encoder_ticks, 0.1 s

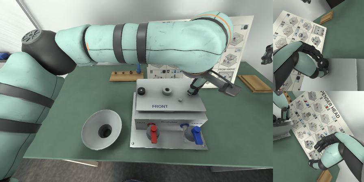R joints 87 98 -34 109 130 -92 43, 530 -310 221, 0 0 -100, 91 42 0, 31, tips 13 17 104, 20 61 105, 6 61 105. L joints 122 32 -72 99 99 -85 84, 505 -130 133, 0 0 -100, -77 64 0, 28, tips 13 -19 104, 20 -59 105, 6 -60 105. Torso joints 97. Base. Camera 261 13 386, 65 14 -75, 15 -99 -6
3038,3167,1657,3287,3531,999,2535,31,13,17,104,20,61,105,6,61,105,3441,2411,1232,3169,3176,1076,3000,28,13,-19,104,20,-59,105,6,-60,105,97,0,0,2048

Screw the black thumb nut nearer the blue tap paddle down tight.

3038,3167,1658,3287,3531,999,2535,31,13,18,104,20,61,105,6,61,105,3443,2408,1232,3168,3176,1075,3002,21,13,-23,104,20,-55,105,6,-56,105,97,0,0,2048
